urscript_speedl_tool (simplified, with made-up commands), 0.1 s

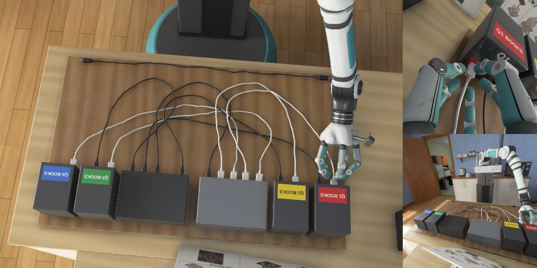R 383 1347 326, -6 50 -86, -94 27 23, 35, tips 0 -25 146, 23 -8 146, 14 20 146, -15 21 147, -25 -8 147. Base. Camera 1412, 0 95 31, 100 0 0

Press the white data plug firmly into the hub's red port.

speedl(in_tool([0.006, 0.000, -0.071, 0.00, 0.00, 0.00]), a=5)
rq_move(199)
set_thumb([0.000, 0.000, 0.000])
set_index([0.000, 0.000, 0.000])
set_middle([0.000, 0.000, 0.000])
set_ring([0.000, 0.000, 0.000])
set_little([0.000, 0.000, 0.000])
set_base([0.000, 0.000, 0.00])
